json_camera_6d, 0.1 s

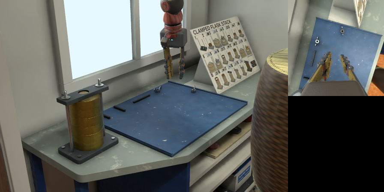R 123 -91 1340, 9 85 52, 91 14 -38, 33. Base. Camera 568, -3 -92 -38
{"arm": {"position": [0.123, -0.091, 1.340], "rotation": [0.395, -0.512, 0.763, 0.914, 0.137, -0.381], "gripper": 0.033}, "base": [0.000, 0.000, 0.000]}

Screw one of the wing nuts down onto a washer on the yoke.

{"arm": {"position": [0.158, -0.089, 1.382], "rotation": [0.369, -0.531, 0.763, 0.925, 0.125, -0.360], "gripper": 0.033}, "base": [0.000, 0.000, 0.000]}
